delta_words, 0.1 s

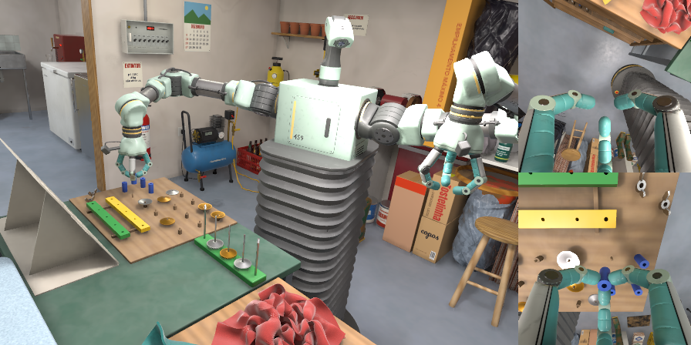R -384 504 1160, 0 100 0, -23 0 97, 13, tips 0 -15 132, 13 7 132, -12 7 132. L 422 291 727, 1 100 0, -99 0 -11, 31, tips 0 23 132, 20 -12 133, -20 -12 133. Base. Camera 1410, 3 36 93, 100 -8 0

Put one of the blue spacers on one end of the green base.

R right 43 up 27 near 42 tipaway 0 close 13t500502499i497498498m503499498 L right 0 tipaway 0 open 1t500500500i500500500m500500500 B500500500
